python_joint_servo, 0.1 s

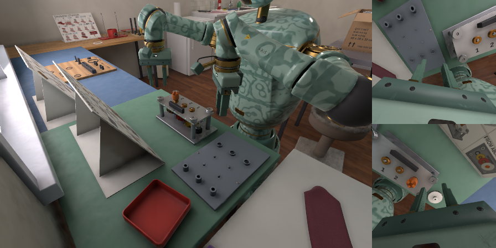R joints 124 30 -93 98 -112 115 149, 526 -114 168, 1 0 -100, 88 -48 1, 39. L joints 111 41 -73 120 152 -134 -76, 442 156 163, 1 1 -100, -46 -89 -1, 39. Torso joints 183. Base. Camera 791 510 461, -43 -68 -59, -84 54 -1
right.servo_j([2.171, 0.517, -1.619, 1.705, -1.954, 2.003, 2.594])
right.gripper.move(0.039)
left.servo_j([1.938, 0.710, -1.280, 2.097, 2.660, -2.332, -1.332])
left.gripper.move(0.039)
torso.move(0.183)
base.move(0.000, 0.000, 0.000)

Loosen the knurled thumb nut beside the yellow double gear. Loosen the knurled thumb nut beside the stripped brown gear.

left.servo_j([1.930, 0.587, -1.263, 2.090, 2.665, -2.333, -1.715])
